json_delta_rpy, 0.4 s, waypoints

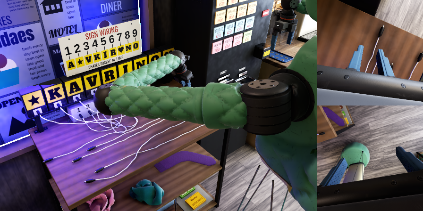R 508 -402 365, 0 0 -100, 0 -100 0, 110. L 770 -24 125, 10 -40 -91, -97 -23 0, 30. Base. Camera -305 800 928, 71 -42 -57, -53 -85 -2

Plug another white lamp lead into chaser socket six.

{"right": {"position": {"x": 0.1, "y": -0.4, "z": 0.1}}, "left": {"position": {"x": -19.5, "y": -47.9, "z": -46.2}, "rotation": {"roll": -0.2, "pitch": 0.2, "yaw": -10.9}}}
